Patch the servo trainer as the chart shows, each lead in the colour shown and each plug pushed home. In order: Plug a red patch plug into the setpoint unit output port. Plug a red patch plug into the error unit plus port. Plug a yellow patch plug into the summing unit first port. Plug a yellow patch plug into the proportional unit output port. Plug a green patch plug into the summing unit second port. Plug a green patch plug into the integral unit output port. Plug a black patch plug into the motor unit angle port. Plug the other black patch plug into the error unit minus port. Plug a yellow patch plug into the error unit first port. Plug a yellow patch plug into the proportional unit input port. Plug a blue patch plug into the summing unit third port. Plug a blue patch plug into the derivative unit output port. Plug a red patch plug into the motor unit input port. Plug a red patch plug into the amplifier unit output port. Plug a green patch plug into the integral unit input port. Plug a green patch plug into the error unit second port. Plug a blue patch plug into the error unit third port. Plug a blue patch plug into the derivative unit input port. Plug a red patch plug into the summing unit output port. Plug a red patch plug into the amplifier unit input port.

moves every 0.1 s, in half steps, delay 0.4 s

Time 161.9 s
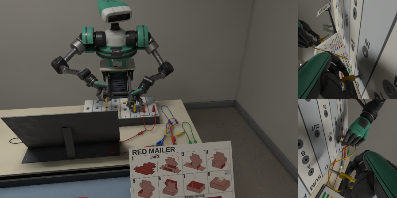C529 R436696594522565428596500529001t518534607i518556609m506545563r490543556l478542551e345669678 L478713600508558419599504512002t516466607i518443609m507455563r490457556l478458551e534691715

L499526501
L499524501
L499522501
L499522501
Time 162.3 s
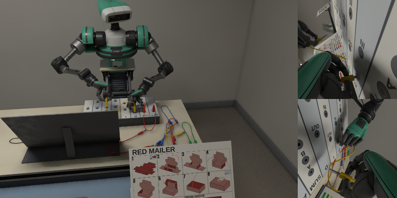C529 R436696594522565427596500529001t517534607i518556609m506545563r490543556l478542551e345669678 L478715600508557419599504513002t515466606i518443609m507455563r490457556l478458551e533691715

hold
hold
L499514501
L499506501
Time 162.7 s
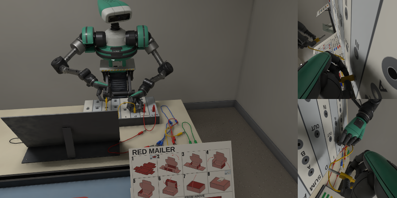C529 R436696594522565427596500529001t517534607i518556609m506545563r490543555l478542551e345669678 L478716600508557418599504512002t515466606i519443609m507455563r490457556l478458551e533692715

L499504501
L499504501501500499500
hold
hold
hold
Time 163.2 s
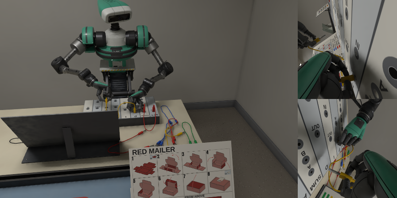C529 R436696594522565428596500529001t517534607i518556609m506545563r490543556l478542551e345669678 L478716600508558419599504512002t515466606i519443609m507455563r490457556l478458551e533692715

Lt504487494i503512491m500501503r500501502l500501501
Lt503499498i500500496m500501506r500501504l501502505
Lt502506500i499490498m500502508r500503507
Lt502508500i499489499m500500504r500502507l500501506
Lt501508501m500501504l500501504
Lt500503500m500500504l500501503
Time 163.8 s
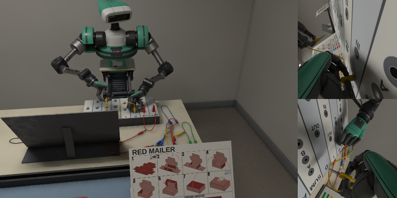C529 R436696594522565428596500529001t517534607i518556609m506545563r490543555l478542551e345669678 L478716600508558419599503512002t515466607i518443609m507455563r490457556l478459551e533692715

Lr500500502l501500503
hold
Ll500500501
Ll500500499
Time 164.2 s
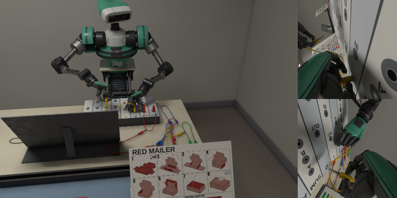C529 R436696594522565428596500529001t517534607i518556609m506545563r490543556l478542551e345669678 L478717600508558419599503512014t517474606i517433608m507457570r490460565l478461558e533692715

L499496507i500501500r500499500
L499492516
L498488526
L495484531
L495476531500502500500
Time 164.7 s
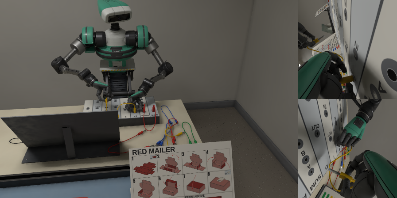C529 R436696594522565428596500529001t517534607i518556609m506545563r490543556l478542551e345669678 L478717600508558419599503512015t517474606i517432608m507457574r490460566l479461560e533692715

R499498499 L496466524501504499500
R497492494494504497500 L499448510504508498500
R494488492489508495500 L498432493507510498500
R491496489480512492500 L496432475510514498500
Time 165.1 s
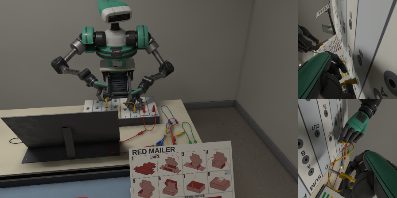C529 R436696594522565428596500529001t517534607i518556609m506545563r490543556l478542551e345669678 L477714606508558419599503512014t517474606i517433608m507457574r490459566l479461560e535692719

R491510486474516489500 L493442461511518497500
R494532489474516489500t501511494i502488492 L490464458510518498500
R496548493476514491500t501510495i502490493 L490484463507514498500
R499548499481510493500t501511494i500488492 L495496479
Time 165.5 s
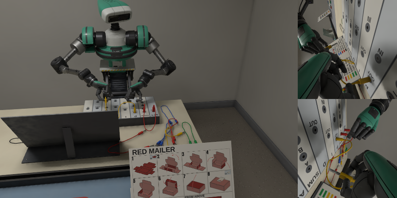C529 R435694592520561423597499525001t517534607i518556609m506545563r490543555l478542551e344669679 L476702607504561421600502506014t517474606i517433608m507457574r490459566l479461560e539688717

R500536503489508495500t502513493i498488492
R500520503494504497500t502511495i502489494
Rt501507497i501493496
Rt501506497i499494496
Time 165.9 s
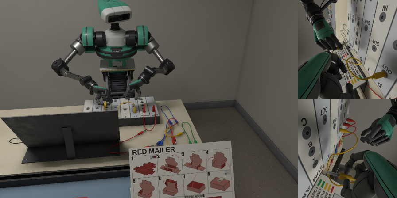C529 R434702590515544411599496515002t517534607i519556608m506545563r490543556l478542551e343677686 L474696598496566425600500495014t517474606i517433608m507457574r490459566l479461560e535682704

hold
hold
hold
hold
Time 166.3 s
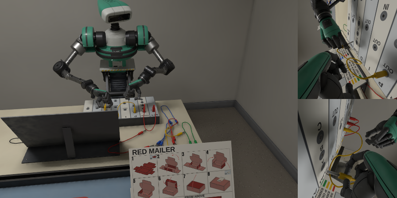C529 R434705590514541410599495513002t517534607i521556609m506545563r490543555l478542551e343680687 L475696598496566425600500495014t517474606i517433608m507457574r490459566l479461560e535682704

R503500503497500506500
R504504507497500511500
R506504508498500514500
R504504507497500511500
R503502506499502507500
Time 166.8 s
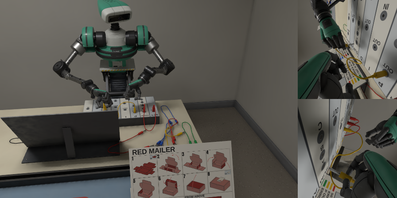C529 R434705590514541410599495513002t518534607i518557609m506545563r490543555l478542551e343680687 L475696598496566425600500495014t517474606i517433608m507457574r490459566l479461560e535682704

hold
hold
hold
R499502499501498501500
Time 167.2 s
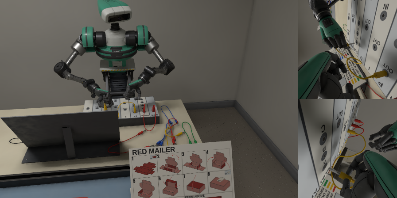C529 R434706591510540409599504513002t518534607i518557609m506545563r490543556l478542551e345682688 L475696598497566425600500495014t517474606i517433608m507457574r490459566l479461560e535682704

R499506499
R499508499
R499510501
R499510501
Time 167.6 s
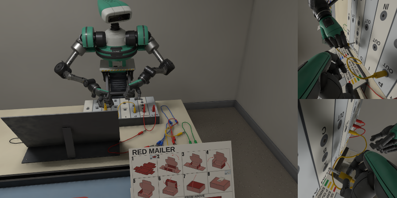C529 R434706591509540409599505512002t518534607i518557609m506545563r490543556l478542551e345682688 L475696598497566425600500495014t517474606i517433608m507457574r490459566l479461560e535682704

R500510500
R500506500
R500502500
hold
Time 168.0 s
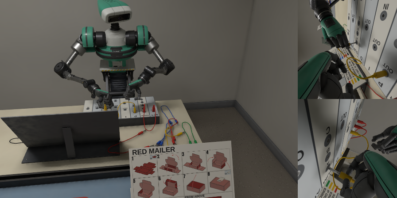C529 R434707591510541409599506513002t518534607i518557609m506545563r490543556l478542551e345682687 L475696598497566425600500495014t517474606i517433608m507457574r490459566l479461560e535682704

hold
R499502507t501509496i502492495
R497506511t501510495i502491495
R499506510510500501500
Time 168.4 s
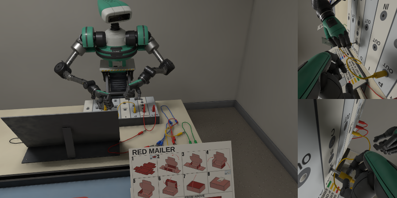C529 R434709591510541409599506513002t518534607i518557609m506545563r490543556l478542551e345682688 L475696598497566425600500495014t517474606i517433608m507457574r490459566l479461560e535682704

R499506507521500504500t501511494i502489493
R499506504526500505500t501513493i502487492
R500506503524500504500t501515492i502486491
R499510501517502502500t502517491i502484489
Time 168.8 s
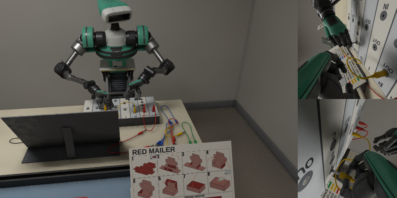C529 R434710593510543410599505513002t518534607i519557609m506545563r490543555l478542551e345682688 L475696598497566425600500495014t517474606i517433608m507457574r490459566l479461560e535682704

R499516501t503518490i503482488
R499520501t503519489
R499520501i504482487
R499520501
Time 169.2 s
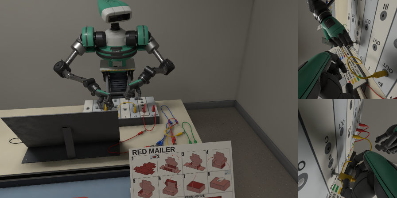C529 R434711594508556418599505514002t517534607i519557609m506545563r490543556l478542551e345679685 L475696598497566425600500495014t517474606i517433608m507457574r490459566l479461560e535682704

R499524501
R497528500
R497528500
R497526500
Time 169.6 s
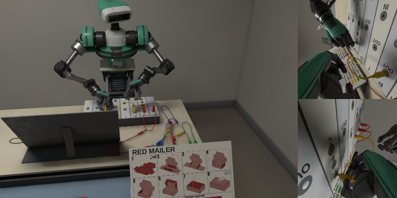C529 R434713594508557418599505513001t516534607i518557609m506545563r490543556l478542551e346679685 L475696599497566425600500495014t517474606i517433608m507457574r490459566l479461560e535682704

R499522501
R499520501
R499522501
hold
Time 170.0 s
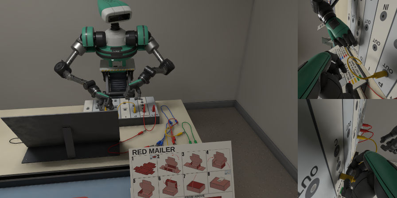C529 R434716594508557418599505513002t516534607i518557609m506545563r490543556l478542551e346680685 L475696599497566425600500495014t517474606i517433608m507457574r490459566l479461560e535682704

Rt506519489
R499512501
R499504501
hold
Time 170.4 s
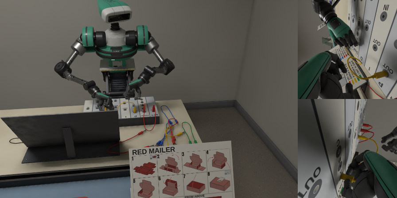C529 R434716594508557418599505513002t515534606i518558609m506545563r490543556l478542551e346680685 L475696599497565424600500495014t517474606i517433608m507457574r490459566l479461560e535682704

R499504501
hold
hold
Rt505514492i503486491
Rt502505498i501495497
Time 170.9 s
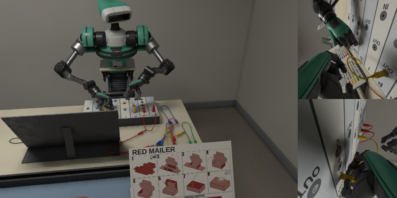C529 R434716594508557418599505513002t515534606i519557609m506545563r490543556l478542551e346680685 L475696598496566425600500495014t517474606i517433608m507457574r490459566l479461560e535682704

Rt500499500i501500500
Ri500501500
Rt500497501i500502500
Rt500497501i500503500
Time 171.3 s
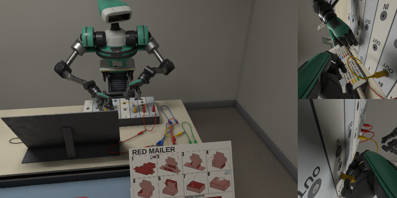C529 R434716594508557418599506513002t515534606i518557609m506545563r490543556l478542551e346680685 L475696598497566425600500495014t517474606i517433608m507457574r490459566l479461560e535682704

Rt500494500i499508500m500500502r500499501l500499501
Rt501495500i499507499m500499505r500499502
R500498500t501498499m500498507r500499505l501498505
Rt502500500m500499507r500499504l501499504
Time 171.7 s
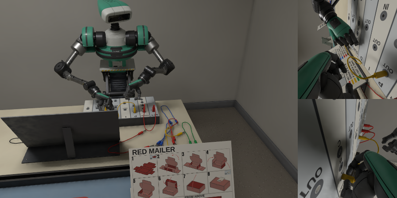C529 R434717594508558419599506513005t515532607i518559609m506545563r490543555l478542551e346680685 L475696598497566425600500495014t517474606i517433608m507457574r490459566l479461560e535682704

Rm500500506r500499506l501499506
Ri500499500r500499505
R500498500r500499504l501499503
R499494499m500500501r500500502
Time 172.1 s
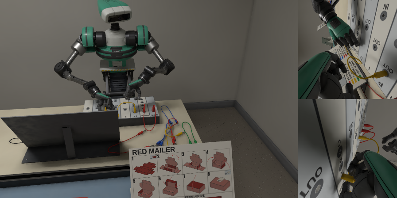C529 R434717594508557419599506513012t516527607i518566608m506543569r490542559l478540554e346680685 L475696598497566425600500495014t517474606i517433608m507457574r490459566l479461560e535682704

R499490499500500497500l500500501
R498486496501500496500r500500501
R497482494501500496500
R496478493500500494500
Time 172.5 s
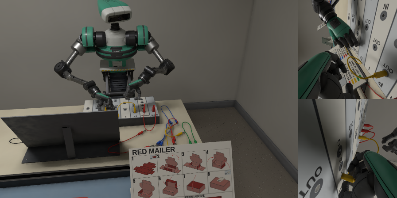C529 R434716594508557419599506513012t517528607i518566608m506543574r490540565l479539559e346680685 L475696598497566425600500495014t517474606i517433608m507457574r490459566l479461560e535682704

R497478494
R497482494500502497500
R498488496500502497500
R499494499500500497500
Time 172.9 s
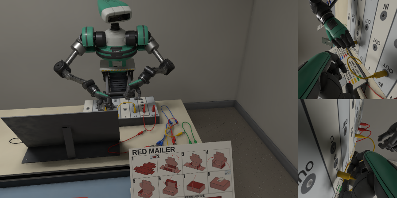C529 R433713593509558419599503513012t517528607i518566608m506543574r490540566l478539560e345679685 L475696598497566425600500495014t517474606i517433608m507457574r490459566l479461560e535682704

hold
hold
hold
Rt500505500i500494500
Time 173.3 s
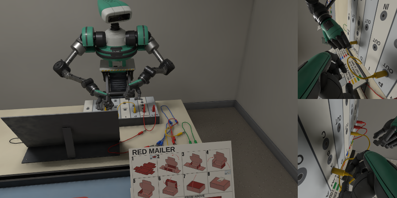C529 R433710592510557419599500512012t517528607i518566608m506543574r490540566l478539560e345678684 L475696598497566425600500495014t517474606i517433608m507457574r490459566l479461560e535682704

hold
Ri501494499
Rt500502499i501494499
Ri500499499
Rt500502500
Rt500503500i500501500
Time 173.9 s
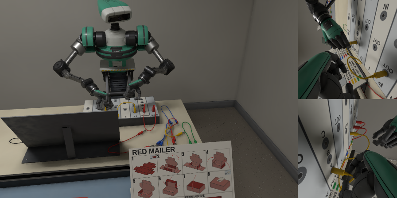C529 R433710592510557419599500513005t518532607i518561608m506543574r490540566l478539560e345678685 L475696598497566425600500495014t517474606i517433608m507457574r490459566l479461560e535682704

Rt500504500
hold
Rt500503500
hold
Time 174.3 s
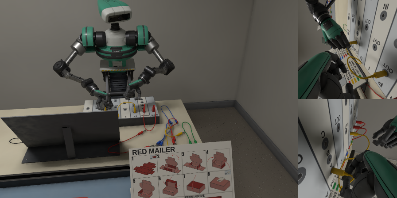C529 R433710592510557419599500513002t517534606i518559608m506543574r490540566l479539560e345678684 L475696598497566425600500495014t517474606i517433608m507457574r490459566l479461560e535682704

hold
Rt500501500
Rt500503500
hold
Rt500503500
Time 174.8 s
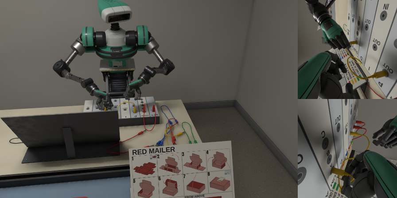C529 R433710592510557419599500513000t518539607i518560608m506543574r490540566l479539560e345678685 L475696598497566425600500495014t517474606i517433608m507457574r490459566l479461560e535682704

Rt500500499i500498499
Rt501504496i501493496m500500498r500500498l500500498
Rt501506496i502491496m500500497r500500497l501500497
Rt500504497i501494497m500500497r500500497
Rt501505497i501493497m500500497r500500497l501501497
Rm500500497r500500497
Rt501506496i502492496m500500497r500500497l500500498
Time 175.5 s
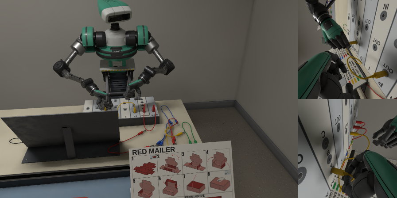C529 R433710592510557419599500513000t518542606i518559608m506543574r490540566l478539559e345678685 L475696598497566425600500495014t517474606i517433608m507457574r490459566l479461560e535682704

Rt501508495i502491495m500500497r500500497l500500498
Rt501509495i502490495m500500497l500500498
Rt501511494i502489494m500500497r500501497l500501498
R499502501t501511493i502488493m500500497l500501498
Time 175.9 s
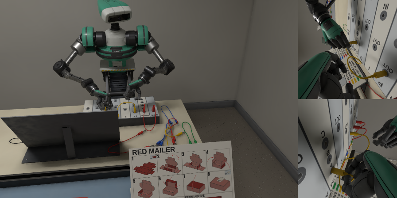C529 R433710592510557419599500513000t518542605i518557607m507544569r490540561l479540555e345678684 L475696598497566425600500495014t517474606i517433608m507457574r490459566l479461560e535682704

R500508503t501511493m500501498
R499514504m500501498r500501499l500501499
R499518501
R499522501r499501499
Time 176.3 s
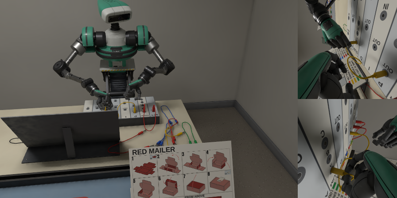C529 R433710591510557419599500513000t519543605i522557607m507544565r490541558l479540552e345678684 L475696598497566425600500495014t517474606i517433608m507457574r490459566l479461560e535682704

R497526503r499502499
R497528503
hold
R499520504
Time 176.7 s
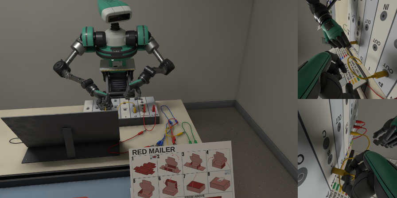C529 R433711591511557418599499512000t518543604i519557606m507545563r490542556l478542551e345678685 L475696599497566425600500495014t517474606i517433608m507457574r490459566l479461560e535682704

R499512504
R497508503
hold
hold
